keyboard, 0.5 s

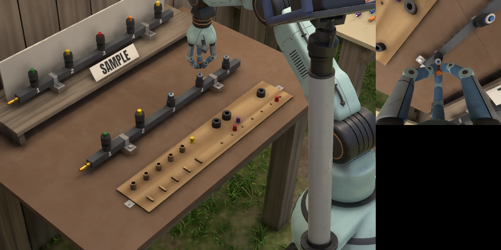R 60 1172 1667, 0 100 0, -91 0 41, 7, tips 0 -10 146, 11 6 146, -10 6 147. Base. Camera 2109, 1 65 76, 100 -2 0

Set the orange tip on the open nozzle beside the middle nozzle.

> d1 f9 x7
